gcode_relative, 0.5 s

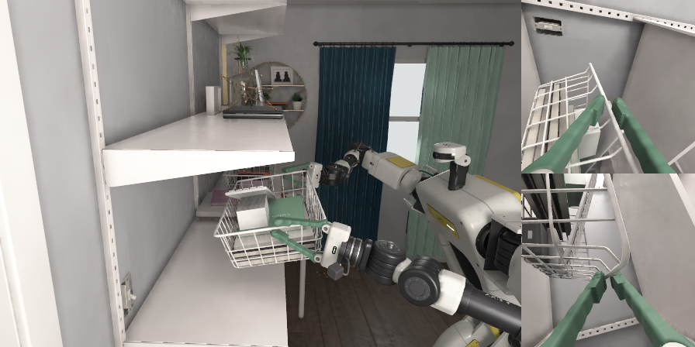R 699 -126 1419, 82 54 17, -16 -7 99, 7. L 730 398 1418, 94 -30 18, -19 0 98, 11. Camera 741 1165 1745, 4 -97 -25, -100 -4 0

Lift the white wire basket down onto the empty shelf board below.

T1 G91 G1 X82.5 Y-23.1 Z-53.7 A0.6 B0.1 C-1.9 S0.0
T2 G91 G1 X83.0 Y-23.1 Z-53.9 A-0.1 B-0.4 C0.1 S0.2
